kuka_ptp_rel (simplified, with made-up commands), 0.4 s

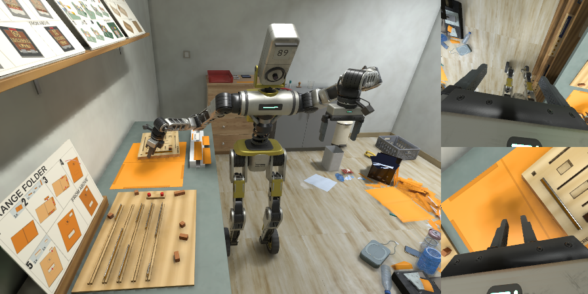R joints -47 24 72 117 -148 100 65, 38 -626 926, -14 -39 -91, -94 33 1, 27. L joints 130 30 -110 81 -56 97 -133, 464 155 1226, 0 0 -100, 0 -100 0, 110. Torso joints 466. Base. Camera 1208 -337 1603, -87 7 -48, 8 100 2

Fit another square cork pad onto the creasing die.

R: PTP_REL {A1 5.96, A2 14.06, A3 -11.44, A4 -6.43, A5 4.89, A6 -4.04, A7 -7.43}
